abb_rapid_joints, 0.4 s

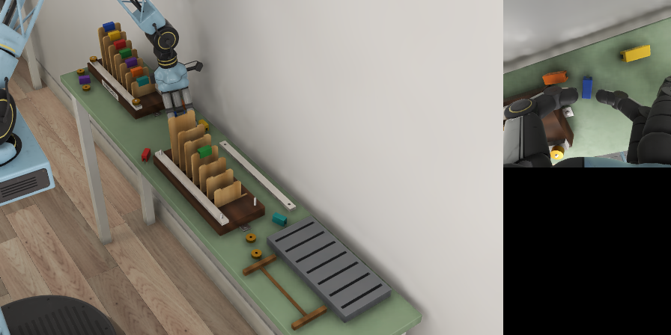R joints -41 49 -22 108 34 24 103, 671 254 36, 12 -1 -99, -29 -96 -2, 27, tips 0 -26 158, 30 123 158, 0 24 160, -30 125 157. Torso joints 569. Base. Camera -61 -1420 1284, 40 66 -63, 86 -51 0
MoveAbsJ [-41.3,48.6,-22.4,107.6,33.9,23.7,102.8], vmax, fine, tool0;
g_MoveTo 26.8;
Set_thumb [0.0,-26.1,157.6];
Set_index [30.3,123.3,158.3];
Set_middle [0.0,24.0,160.1];
Set_ring [-30.3,124.7,157.0];
Set_torso [569.2];
Set_base [0.0,0.0,0.0];

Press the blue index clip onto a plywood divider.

MoveAbsJ [-42.3,50.4,-23.0,106.9,33.7,23.3,103.6], vmax, fine, tool0;
g_MoveTo 14.6;
Set_thumb [0.0,-21.1,157.6];
Set_index [30.3,125.5,156.8];
Set_middle [0.0,16.5,160.1];
Set_ring [-30.3,124.2,156.5];
